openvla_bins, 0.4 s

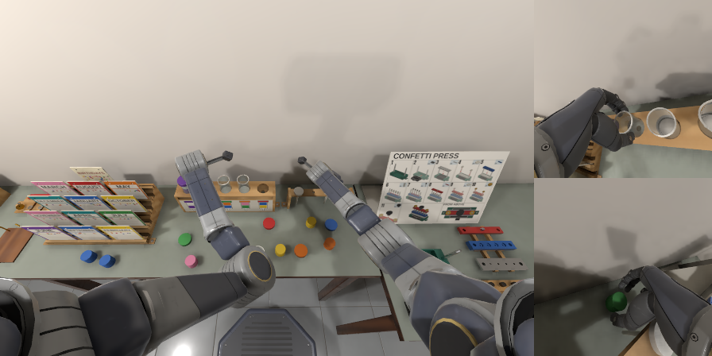R 252 44 914, 0 61 79, 76 -51 40, 50, tips 15 14 124, 24 79 125, 6 79 125, -10 40 66, -21 39 59. L -230 8 769, 0 61 79, 44 71 -55, 37, tips 15 -19 124, 24 -71 126, 6 -72 125, -10 -42 56, -22 -42 51. Base. Head 0 52. Camera 1588, 0 -61 -79

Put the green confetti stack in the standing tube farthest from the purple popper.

128 133 135 128 128 128 96 128 134 128 128 122 128 128 121 128 128 128 128 128 128 128 128 128 128 128 128 128 59 128 128 128 128 128 128 128 128 128 128 128 128 128 128 128 128 128 128 128 128
